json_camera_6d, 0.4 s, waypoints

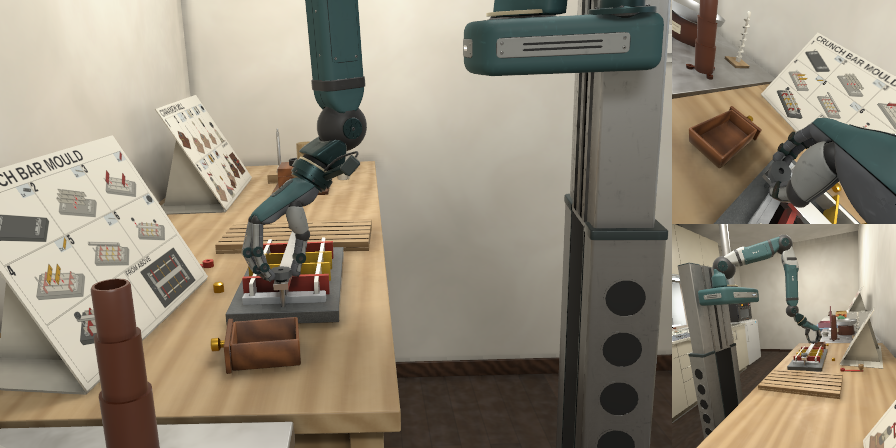R -82 68 1033, 9 99 5, -98 9 -17, 25, tips 8 26 124, 25 64 125, 8 68 126. Base. Camera 412, -5 -96 -26
{"arm": {"position": [-0.082, 0.068, 1.033], "rotation": [0.174, 0.038, -0.984, -0.981, 0.094, -0.170], "gripper": 0.025, "thumb": [0.008, 0.026, 0.124], "index": [0.025, 0.064, 0.125], "middle": [0.008, 0.068, 0.126]}, "base": [0.000, 0.000, 0.000]}

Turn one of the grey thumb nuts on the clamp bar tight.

{"arm": {"position": [-0.082, 0.068, 1.035], "rotation": [0.172, 0.036, -0.984, -0.981, 0.096, -0.168], "gripper": 0.036, "thumb": [0.014, 0.022, 0.124], "index": [0.024, 0.071, 0.125], "middle": [0.007, 0.072, 0.125]}, "base": [0.000, 0.000, 0.000]}
